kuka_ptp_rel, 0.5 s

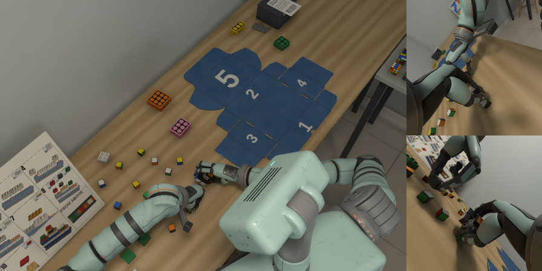R joints 34 47 -53 128 5 -49 68, 456 -42 40, 46 34 -82, 64 52 57, 49, tips 12 13 104, 20 75 105, 5 75 105. L joints 58 50 -54 128 81 -76 36, 388 39 57, -1 0 -100, -36 93 0, 7, tips 13 -25 104, 13 -51 105, 6 -38 53. Torso joints 184. Base. Camera -49 247 1185, 47 -26 -84, -49 -87 -1

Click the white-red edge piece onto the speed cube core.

R: PTP_REL {A1 29.23, A2 1.69, A3 -2.34, A4 -4.79, A5 51.68, A6 -26.55, A7 0.58}
R: GRIP(34.4)
R: SET_thumb({thumb_x -0.6, thumb_y -3.0, thumb_z 4.2})
R: SET_index({index_x 0.4, index_y 3.3, index_z 1.9})
R: SET_middle({middle_x 0.8, middle_y 3.8, middle_z 2.5})
L: PTP_REL {A1 -0.08, A2 0.04, A3 -0.04, A4 0.37, A5 -0.23, A6 -0.13, A7 0.34}
L: GRIP(0.0)
